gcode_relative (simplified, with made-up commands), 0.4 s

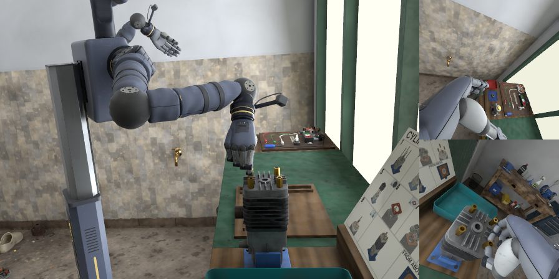R 216 -610 244, 1 -1 -100, -62 -79 0, 3, tips 17 34 106, 19 59 108, 7 45 63, -10 43 56, -22 42 51. L 478 372 555, 64 -54 -54, -44 -84 32, 96, tips 15 12 123, 21 -106 124, 4 -106 125, -13 -107 122, -28 -104 102. Base. Camera -273 -1347 576, 45 86 -26, 88 -48 -7

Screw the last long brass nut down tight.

T1 G91 G1 X0.6 Y-1.7 Z-0.2 A0.3 B-0.1 C41.3 S9.7
T1 M100 (thumb) 0.0 -5.8 0.2
T1 M100 (index) -0.3 4.5 0.2
